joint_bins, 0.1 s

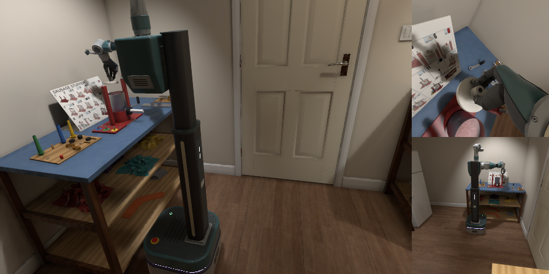R joints 88 53 -85 62 60 -93 88, 625 -467 1035, -5 18 -98, 15 -97 -18, 17, tips 14 29 124, 23 62 125, 6 61 125, -10 43 56, -22 42 51. Torso joints 739. Base. Camera -514 967 1349, 29 -86 -43, -96 -29 -7

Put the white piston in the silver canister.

137 123 127 124 134 115 134 7 128 128 128 128 128 128 128 128 128 128 128 128 128 128 128 126 128 128 128
